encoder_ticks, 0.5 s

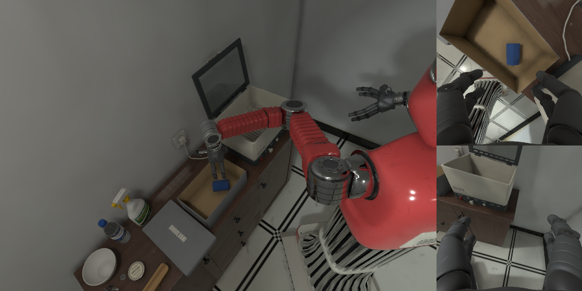R joints 37 58 -49 125 56 -38 85, 501 -121 294, 56 66 -50, 82 -53 21, 126, tips 18 -74 147, 18 74 146, -18 74 147, -18 -74 147. L joints 74 -8 87 112 105 97 -107, 321 548 234, 0 0 -100, 100 -6 0, 91, tips 18 54 147, 18 -54 147, -18 -54 147, -18 54 147. Torso joints 570. Camera -257 468 1103, 63 7 -78, -9 -98 -16
2465,2706,1485,3471,2687,1615,3017,126,18,-74,147,18,74,146,-18,74,147,-18,-74,147,2892,1958,3036,3326,3244,3149,836,91,18,54,147,18,-54,147,-18,-54,147,-18,54,147,570

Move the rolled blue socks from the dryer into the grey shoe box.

2465,2707,1485,3471,2687,1616,3017,126,18,-74,147,18,74,147,-18,74,147,-18,-74,147,2899,1952,3026,3343,3228,3160,826,92,18,54,147,18,-53,147,-18,-54,147,-18,53,147,570
